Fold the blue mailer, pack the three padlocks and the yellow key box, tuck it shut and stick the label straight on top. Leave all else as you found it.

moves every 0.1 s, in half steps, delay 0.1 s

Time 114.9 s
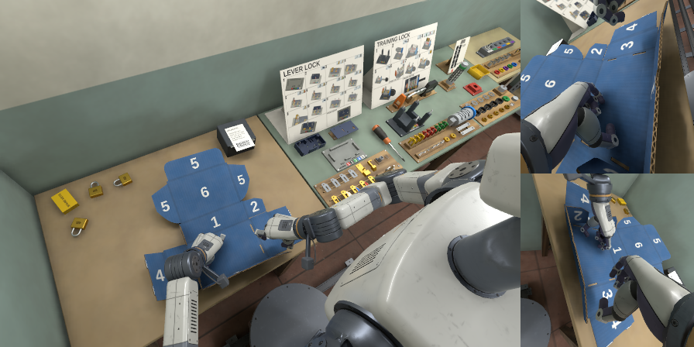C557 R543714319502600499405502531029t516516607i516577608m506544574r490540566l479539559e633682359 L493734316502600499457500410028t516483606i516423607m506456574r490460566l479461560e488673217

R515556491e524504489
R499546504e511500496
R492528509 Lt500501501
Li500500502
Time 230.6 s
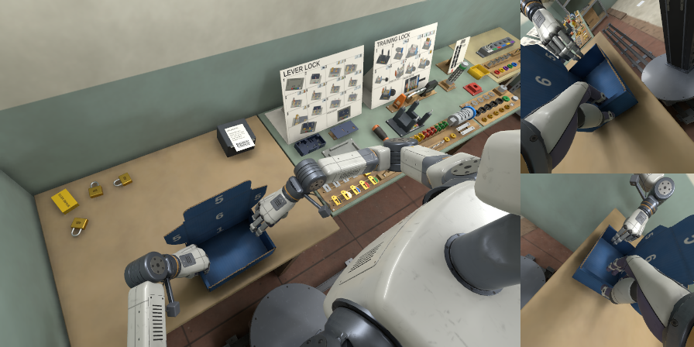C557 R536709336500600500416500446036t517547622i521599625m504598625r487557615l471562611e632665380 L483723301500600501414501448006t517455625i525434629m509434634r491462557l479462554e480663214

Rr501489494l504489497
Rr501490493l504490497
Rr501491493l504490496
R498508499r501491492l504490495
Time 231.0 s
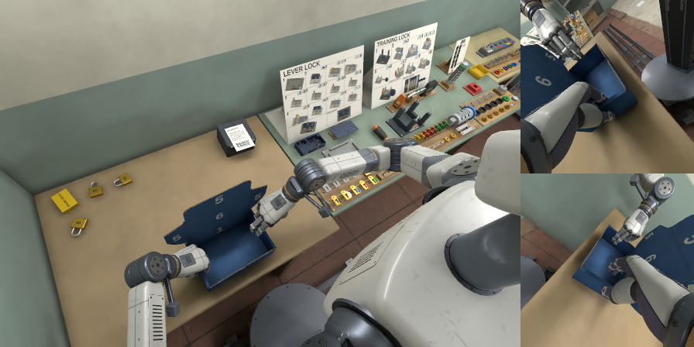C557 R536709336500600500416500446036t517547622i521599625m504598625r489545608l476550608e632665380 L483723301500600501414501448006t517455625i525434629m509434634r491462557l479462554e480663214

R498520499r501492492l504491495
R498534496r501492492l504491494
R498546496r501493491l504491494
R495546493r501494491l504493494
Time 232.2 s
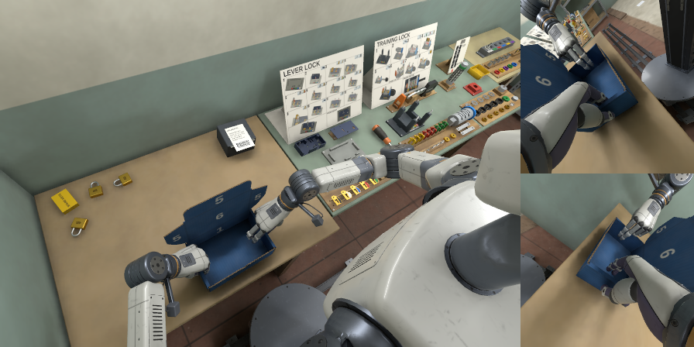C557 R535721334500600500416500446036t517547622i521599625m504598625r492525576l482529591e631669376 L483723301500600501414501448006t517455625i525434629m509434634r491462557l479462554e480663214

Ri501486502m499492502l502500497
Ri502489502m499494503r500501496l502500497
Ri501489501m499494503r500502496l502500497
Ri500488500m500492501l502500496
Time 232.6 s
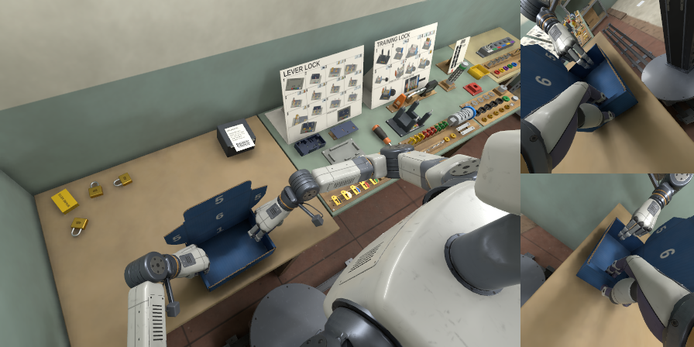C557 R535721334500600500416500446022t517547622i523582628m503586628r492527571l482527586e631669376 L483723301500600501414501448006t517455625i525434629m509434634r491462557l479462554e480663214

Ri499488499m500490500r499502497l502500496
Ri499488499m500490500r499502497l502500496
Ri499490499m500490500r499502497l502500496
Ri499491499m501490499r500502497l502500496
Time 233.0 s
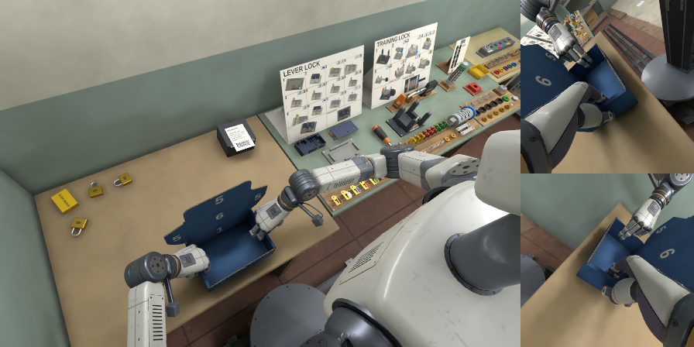C557 R535721334500600500416500446010t517547622i522571628m503575628r491530567l483527582e631669376 L482723301500600501414501448006t517455625i525434629m509434634r491462557l479462554e480663214

Ri499489498m501490498r500502497l502500496
Rm501490498r500502497l502500496
Rt500501499m500489497r499503497l502500496
Rl502501496
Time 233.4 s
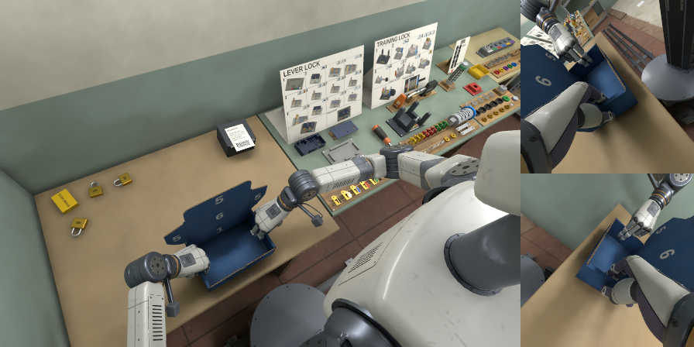C557 R534721334499600500416500446006t517546622i522567627m504567628r491532563l483527577e630669376 L482723301500600502414501448006t517455625i525434629m509434634r491462557l479462554e480663214

R503506503t499499500i500493499l502500499
R502512501501502498500t500501499m501494498r500501499l501500499
R502518501t500503499l501500499
R502524501t501506498r500501499
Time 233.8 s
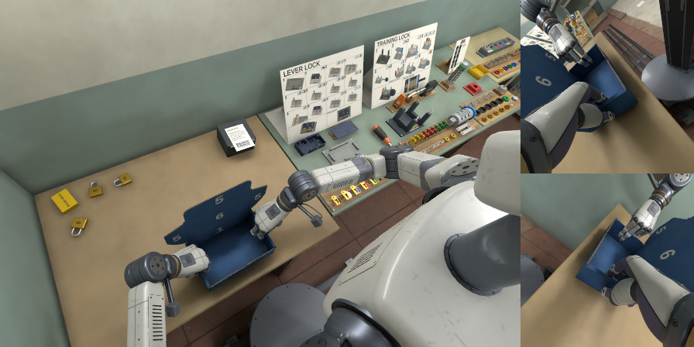C557 R534721333499600500416499447006t516544622i522565627m503566627r491535561l483527575e630670375 L483723301500600502414501448006t517455625i525434629m509434634r491462557l479462554e480663214

R503528500t501508498
R504530501t501508497r499501500l502501499
R504536501
R504542501t501504499i500495499m500496499l502501499
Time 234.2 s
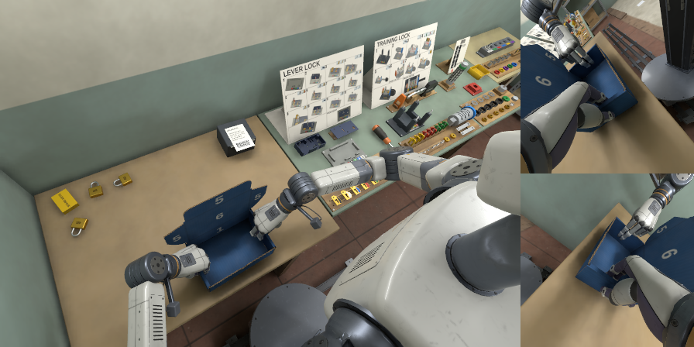C557 R533723333497600501416498447005t516543623i522564627m504564627r490536558l483527573e630671375 L483723301500600501414500448006t517455625i525434629m509434634r491462557l479462554e480663214

R506544499t501504499m500495499l501501499
Ri500495499
Rt500506498m500496499l501501499
Ri499496499m500496498r500500502l501501499
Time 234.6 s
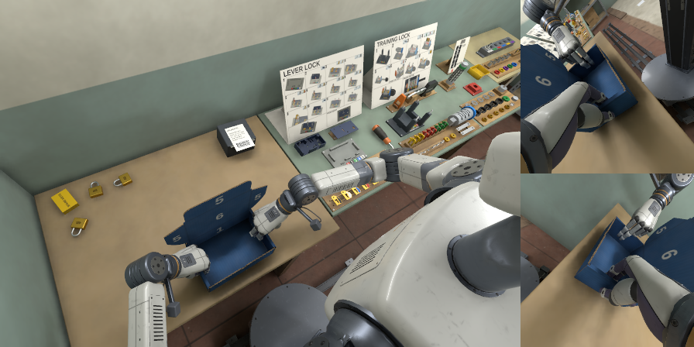C557 R533723333495600502416497447006t517540624i522561627m504561626r490536556l482528571e630671374 L483723301500600501414500448006t516455625i525434629m509434634r491462557l479462554e480663214

R509532502496502489500t499507498i499495499m500495498l502501498
R510514500
R509506502
R509504502
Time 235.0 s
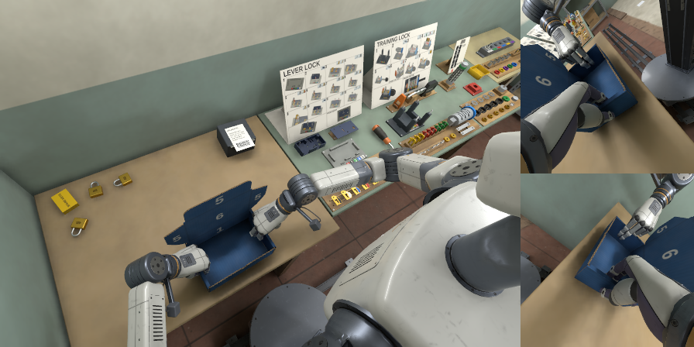C557 R533723333498600501415499447006t516541624i522562627m504562627r491536557l483528570e630671375 L483723301500600502414501449006t516455625i525434629m509434634r491462557l479462554e480663214

Rt501505498i500496499m500496498r500500501l501500498
Rt501504499i500495499
Rm500495498
R503506503l501501498
R499502504498500499500t501503499m501494498 L496502502498498499500
R495498509500500500500l501501498 L495498509500498500500t502492497
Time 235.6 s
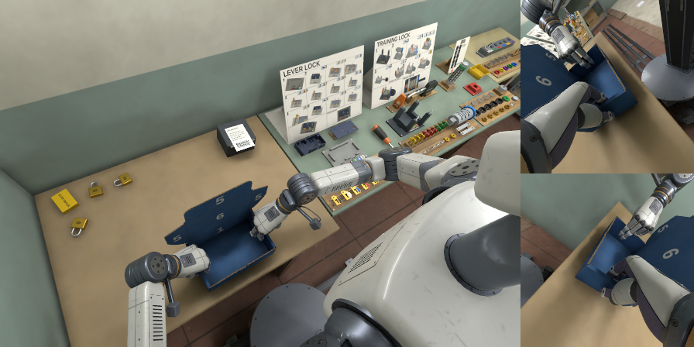C557 R533723333499600501415500447006t516541624i522562628m503563627r491536557l482528568e630671375 L483723301500600502414501449006t516455625i525434629m509434634r491462557l479462554e480663214

R488498521l501501498 L490498522
R482498535500498500500t500504499m500496499 L482498535
R476500552500498500500t499504499l501501498 L477500548500498500500
R470500566500498500500 L471500559500496500500
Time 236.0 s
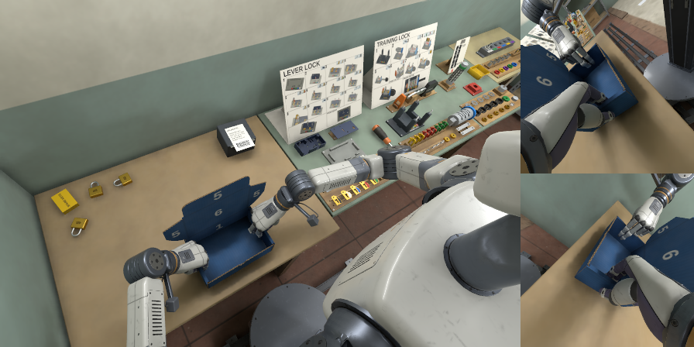C557 R531722337499600501416499446006t516540625i522561627m504561627r491536557l482529566e628669377 L480722306500600502415501448006t517455625i525434629m510434634r491462558l479462554e479665219

R464502574500498500500 L467500566
R462502575500496500500 L466500568500496500500
R462500575500496500500 L466500568
R464500574500496500500 L467500566500496500500t501492497
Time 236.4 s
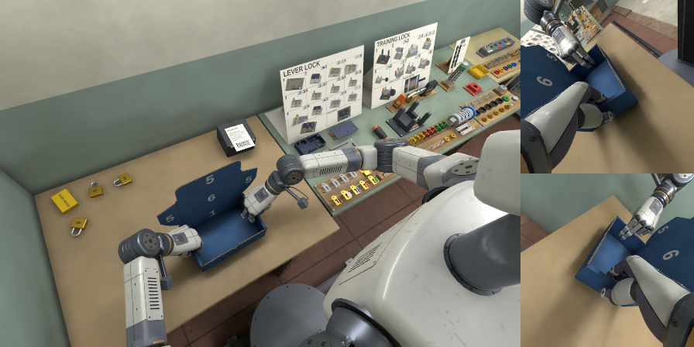C557 R523722353499600501417500444006t516540625i522561627m503561627r491536557l481530565e622665381 L473722320500600502416501446006t517455625i525434629m510434634r491462558l479462554e477667233

R465500572 L467500566
R466500570502496501500 L468500565500496503500
R470500563 L472500557t500491497
R474500551 L476500545
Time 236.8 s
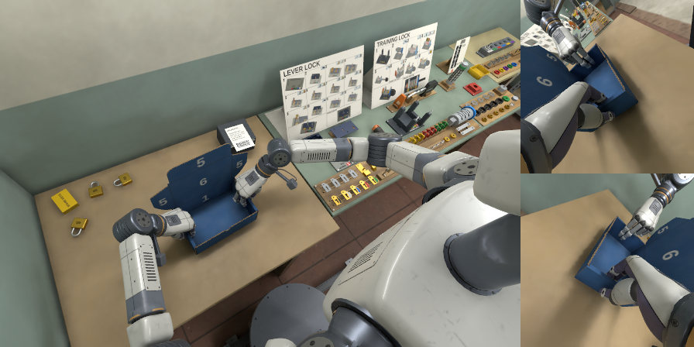C557 R517722366499600501418499442006t516540625i522561627m503561627r491536557l481530565e615663382 L468722331500600502417501444006t517455625i525434629m510434634r491462558l479462554e477666247

R485502529 L486500527500498500500
hold
R502500501
Lt502491497
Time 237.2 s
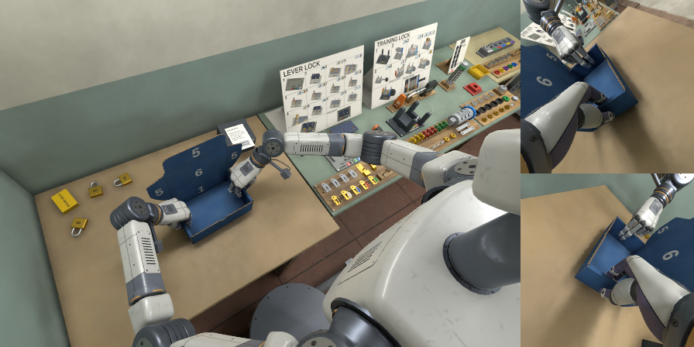C557 R514722371498600501418499442006t516540625i522561627m503561627r491536557l481530565e613662383 L465722336500600502418501443006t516455625i525434629m509434634r491462558l479462554e477665252

hold
Lt502493498i499503500
Lt500507501i500491500m500498499
Lt499530503i501479500m500483498r500500502l500500501
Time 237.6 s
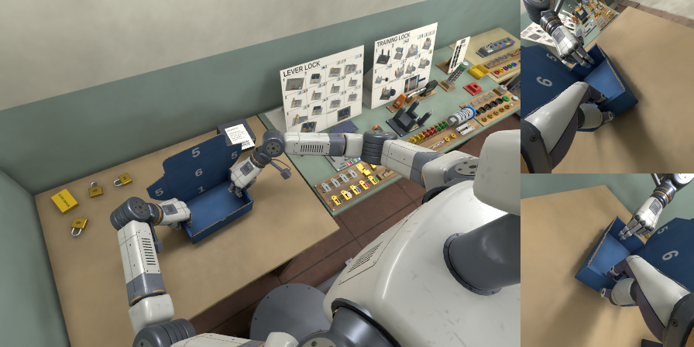C557 R514722371498600501418499442006t516540625i522561627m503561627r491536557l481530565e613662383 L466722336500600502418501443007t517456625i525433629m510434634r491462558l479462554e477666252

Lt498549500i500466497m499469495r500499505l500499503
Lt499547498i499467495m497465493r499497507l500500503
Lt499531495m497477494r499498506l501500502
Lm498488496l501500502
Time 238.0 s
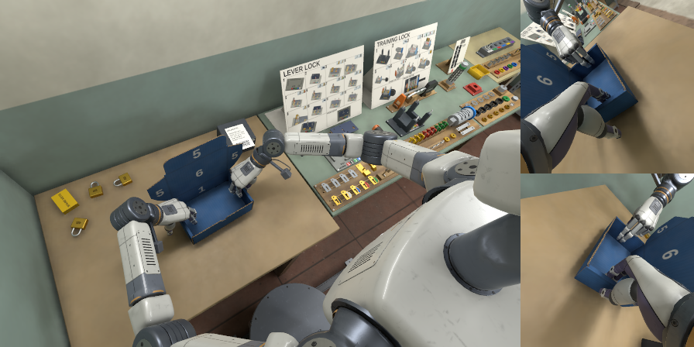C557 R514722371498600501418499442006t516540625i522561627m503561627r491536557l481530565e613662383 L465722336500600502418501443089t515504625i524399626m508401628r490461564l479462557e477666251

hold
Ll500499501
Rt500504499l501501499 Ll500499501
Rt500499500i500502500m500499499
Rt499484503i501518502m500510502r500500502
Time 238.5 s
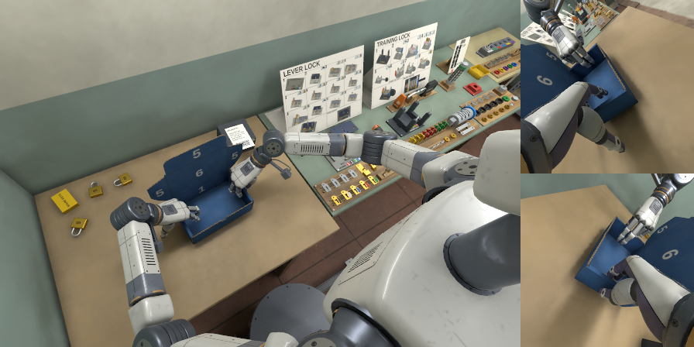C557 R514722371498600501418499442006t516539625i522561627m503561627r491536557l481530565e613662383 L465722336500600502418501443096t515512623i524395625m506394626r490460566l479461559e477666251

Rt499464502i501532501m500528502r500502504l500503497
Rt500455498i501534498m502539500r499503507l500504497
Rt500464495i501527495m503529498l499505497
Rm503519497r500501503l499506498
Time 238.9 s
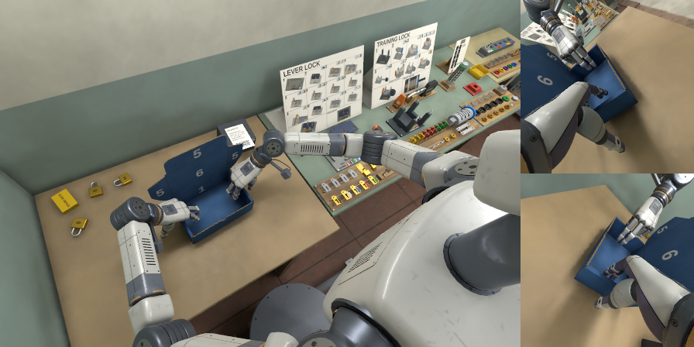C557 R514722371498600501418499442087t515496625i523597627m505598628r490539563l480534562e613662383 L466722336500600502418501443096t515512623i524395625m506394626r490460566l479461560e477666251

Rm501509498r500501501l499504498
Rr500501501
Rl500501500
Rr500501502l500501500
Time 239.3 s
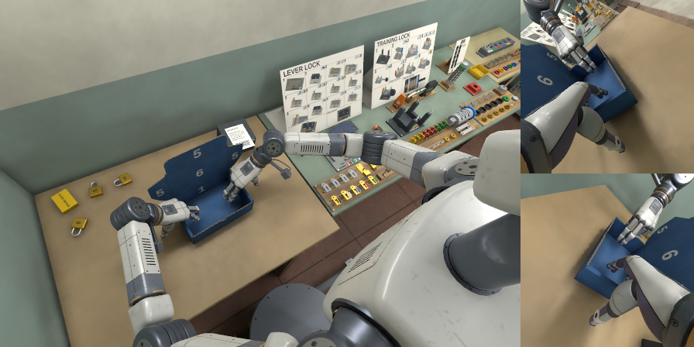C557 R514722371498600501418499442096t515488623i524606624m506606626r490540566l479539560e613662383 L466722336500600502418501443096t515512623i524395625m506394626r490460566l479461560e477666251

hold
Rr500500501
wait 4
R500482500t500506502i500496501m500496500 L500482500t500494502i500504501m500504500
R500462500t500517502i500488501m500488500 L500462500t500483502i500512501m500512500
R500440500t500516501i500487500 L498440499i500511500
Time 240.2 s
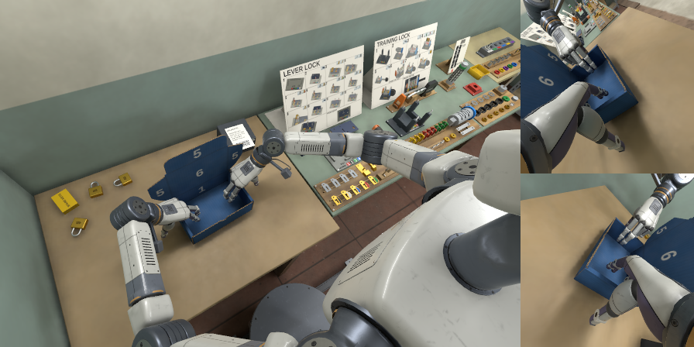C557 R514719371498600501418499442091t515494625i524600626m506601626r490540566l479539560e614661384 L465719336500600502418501443091t515506625i524401627m506399626r490460566l479461560e476665251

R500432500i500489500m500489500 L500432497i500507499m500511500
R498434499t500508499i500489500m500489500 L500434500t500493499i500508499m500511500
R500448500t500512500i500487500m500489500 L500448500t500491500i500511500m500511500
R500470500t500507500m500488500 L500470500t500490500i500511500m500512500
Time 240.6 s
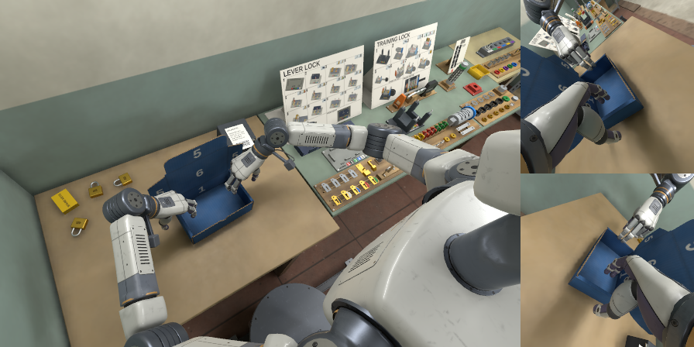C557 R514707371498600501418499442060t515510624i524583626m506586626r490540566l479539560e614657387 L465707336499600502418501443062t515491625i524414625m506414626r490460566l479461560e473662249

R500488500t500505500m500495500 Lt500496500i500501500m500502500
Rt500503500i500498500m500495500 Lt501486498i500505499m500506498r500499498l500500498
Rt500506500i500496500m500497499r500500499l500500499 Lt500498500i500503500m500503500r500499500l501500500
Rt500502500i500499500r499500500l501500500 Lt501493499i500507500m500507499r500500499l500500499
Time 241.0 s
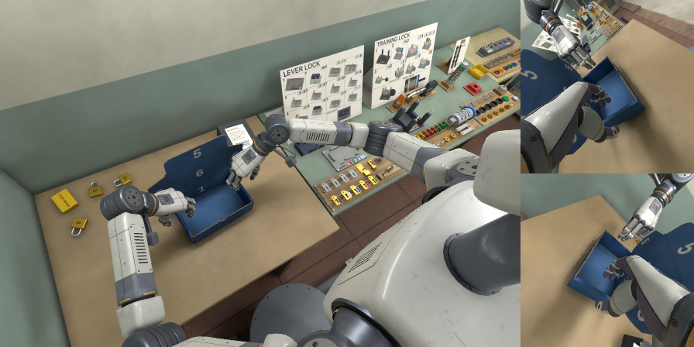C557 R514705371498600501418499442045t515517624i524576625m506578625r490540566l479539559e614657387 L465705336500600502418501443044t515481624i524422625m506422625r490460565l479461559e473661249

Rt500506499i500497500m500496499r500500499l500500499 Lt500504500i500501500m500501500r500500501l500500501
Rt500498500i500501500m501500500r500500501l501500500 L498500499 B500500499
Rt500498500m500501500 L498500496500498500500 B500500497
Ri500502500 L496500492 B500501495
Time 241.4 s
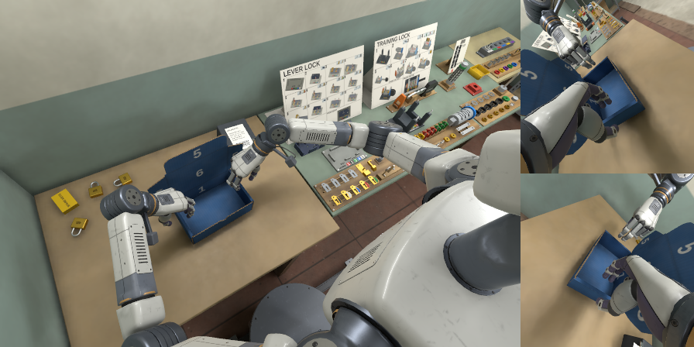C557 R515705371498600501418499443045t515517624i524577625m506578625r490540566l479539559e615657387 L466705336500600502418501443046t515483624i524422625m506422625r490460566l478461559e473661249

L494500488500498500500 B500501493
L493500487500496500500 B500501492
L493500484500496500500 B500502490
L492500481500496500500 B501502489
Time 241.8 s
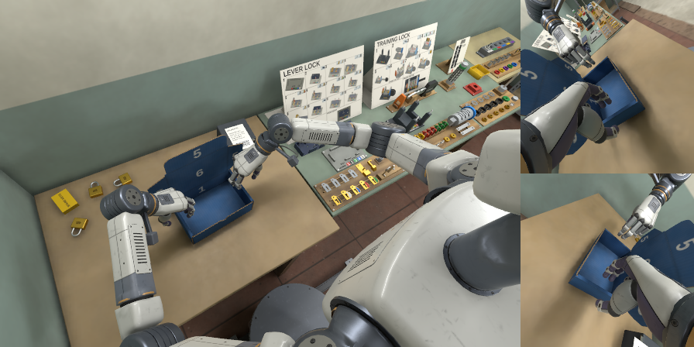C557 R517705373498600501416499445047t515516624i524577625m506578625r490540567l479539559e617657386 L466705336500600502418501443046t515483624i524422625m506422625r490460566l478461560e472661249

L490500477500494500500 B501502487
L489502476500492500500 B500502486
L490500474500494500500 B500503484
L488500470500494500500 B500503483
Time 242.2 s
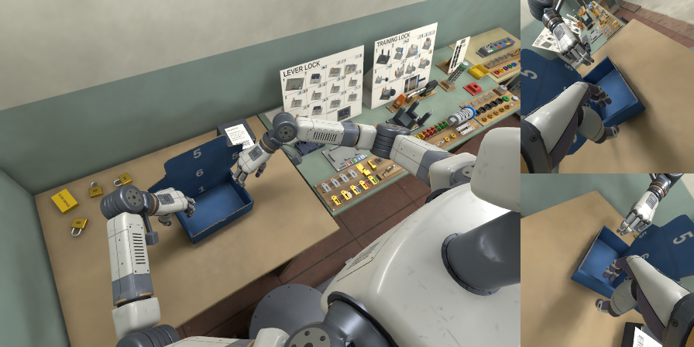C557 R520705375498600501415499448047t515516624i524577625m506578625r490540567l479539559e621657384 L466705336500600502418501443046t515483624i524422625m506422625r490460566l478461560e470661248

L485500467500492500500 B500503482
L485500467500492500500 B501503481
L485500467500492500500 B501503480
L485502465500490500500e493490458 B500504479
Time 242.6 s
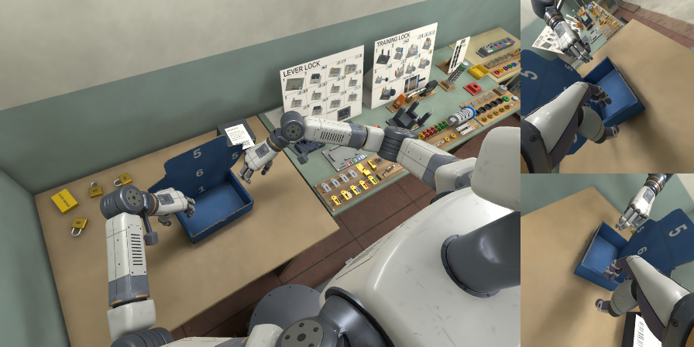C557 R526705379499600501411499454047t515516624i524577625m506578625r490540567l479539559e627657382 L465705336500600502418501443046t515483624i524422625m506422625r490460566l478461560e467661247

L485500462500490500500 B500504478
L484498459500490500500 B500504477
L483500461500490500500 B500504477
L483500461500490500500 B500504476
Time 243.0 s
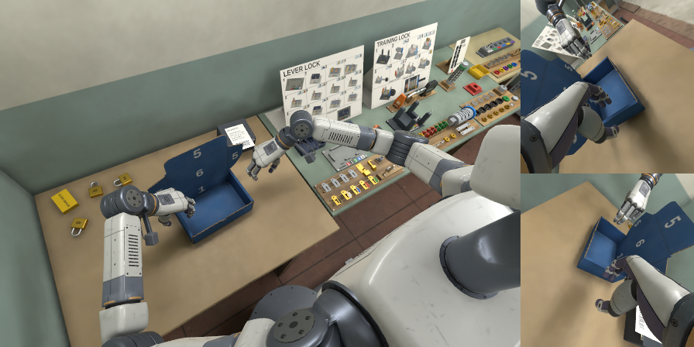C557 R532705382499600501408499460047t515516624i524577625m506578625r490540567l479539559e633657378 L465705336499600502418501443046t515483624i524422625m506422625r490460566l478461560e463659246

L480502461500490500500 B500504476
L481500459500490500500 B500504475
L481500459500488500500 B500504475
L481500456500488500500 B500504475
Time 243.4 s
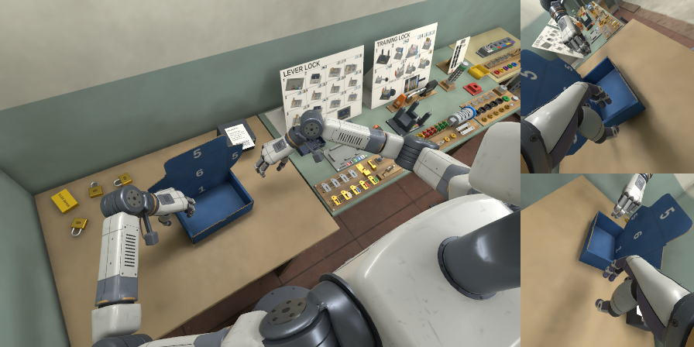C557 R540705385499600502406499467047t515516624i524577625m506578625r490540567l479539559e640657374 L465705336499600502418501443046t515483624i524422625m506422625r490460566l478461560e459656245

L480500458500490500500 B500504475
L481500459498490499500 B500504475
L481500459498490499500 B499504475
L483500461500490500500 B499504476
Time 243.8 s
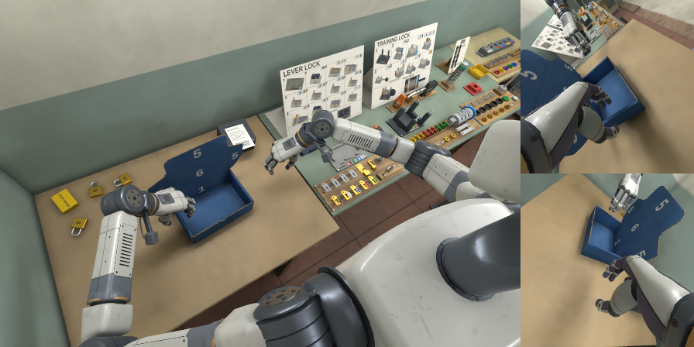C557 R547705387499600502404499473047t515516624i524577625m506578625r490540567l479539559e646657368 L466705336500600502418501443046t515483624i524422625m506422625r490460566l478461560e455652245

L481500459500490500500 B500504477
L482500462500490500500 B500504477
L482502465500490500500 B499504477
L484500466500490500500 B499504478
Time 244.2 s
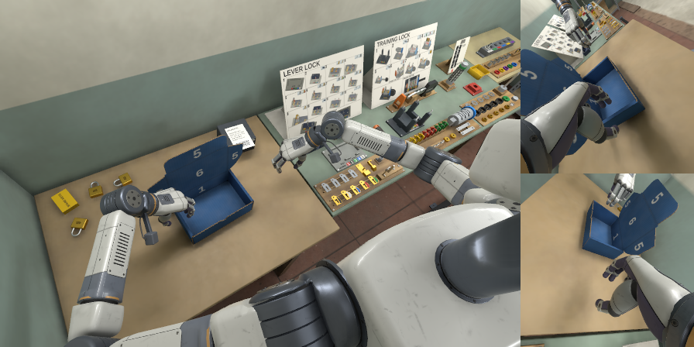C557 R554705388499600502402499480047t515516624i524577625m506578625r490540567l479539559e652657363 L466705336500600502418501443046t515483624i524422625m506422625r490460566l478461560e451647244

L484498466500490500500 B499504479
L482500468500492500500 B499503480
L485502470500492500500 B500503481
L486500473500492500500 B500503483
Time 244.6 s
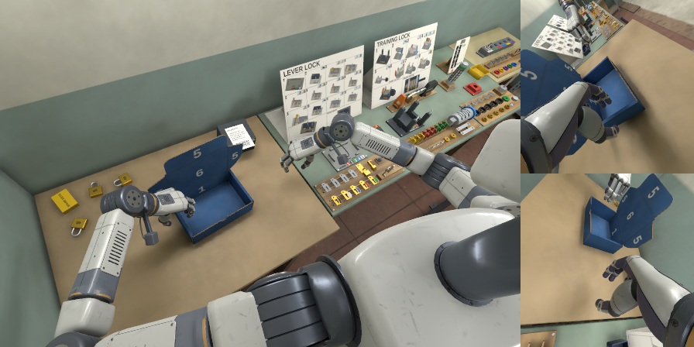C557 R560705389499600502401499486047t515516624i524577625m506578625r490540567l479539559e657657358 L466705336500600502418501443046t515483624i524422625m506422625r490460566l478461560e447641245

L486500476500492500500 B499503484
L487500474500494500500 B499502485
L489500476500494500500 B499502486
L491500480e493468487 B499502488
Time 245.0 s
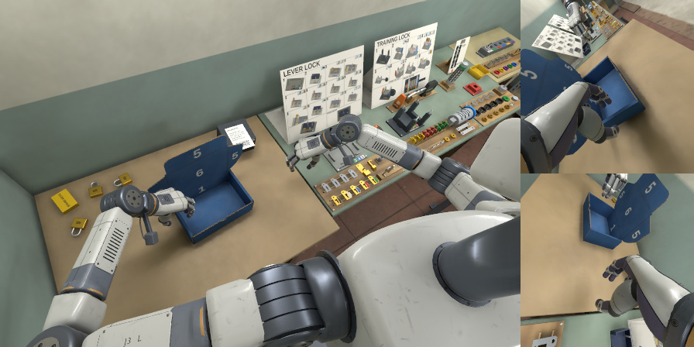C557 R565705389499600502400499490047t515516624i524577625m506578625r490540567l479539559e660657354 L465705336499600502418501443046t515483624i524422625m506422625r490460566l478461560e444635246

L493500484500496500500 B500502489
L491500485500496500500 B500501491
L493502489500496500500 B499501493
L495500491 B500501494
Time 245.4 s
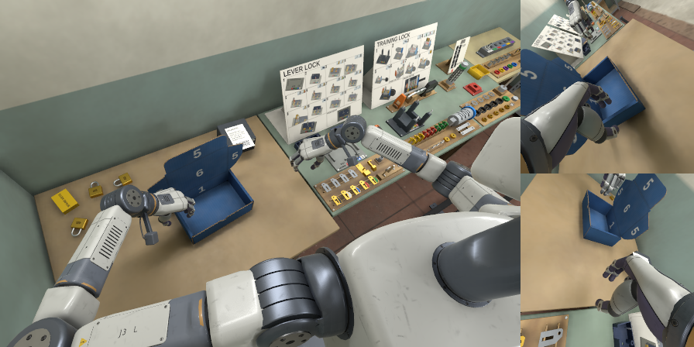C557 R568706389499600502400499493047t515516624i524577625m506578625r490540567l479539559e662657351 L465705336499600502418501443046t515483624i524422625m506422625r490460566l478461560e442630247

L498498493500498500500 B500501495
R499500502 L497500497
L498500499
hold
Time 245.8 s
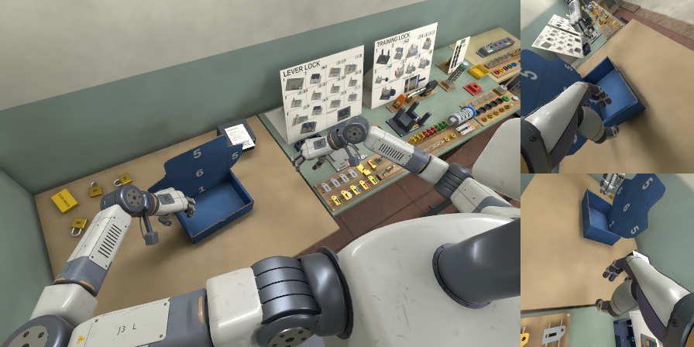C557 R569705389499600502400499494047t515516624i524577625m506578625r490540567l479539559e663657351 L465705336499600502418501443046t515483624i524422625m506422625r490460566l478461560e442629248

hold
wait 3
Re502504501 L500498500e498500499
R500498500e502508504 Le497500500
Re503512505 Le496500499
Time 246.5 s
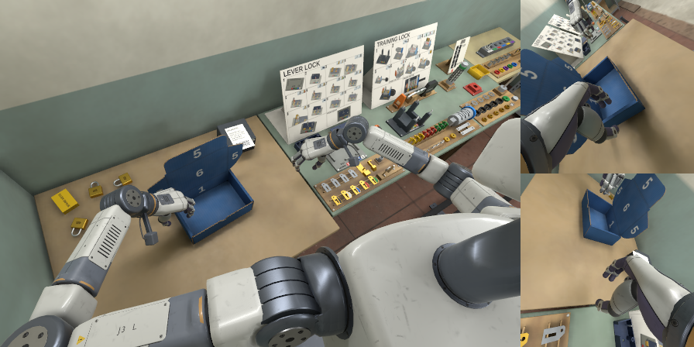C557 R569705389499600502400499494047t515516624i524577625m506578625r490540567l479539559e663657351 L465705336499600502418501443046t515483624i524422625m506422625r490460566l478461560e442629248

Re503514505 Le496502499
Re503518505 Le497508497
Re502520507 Le498514496
Re504522508 Le499524492
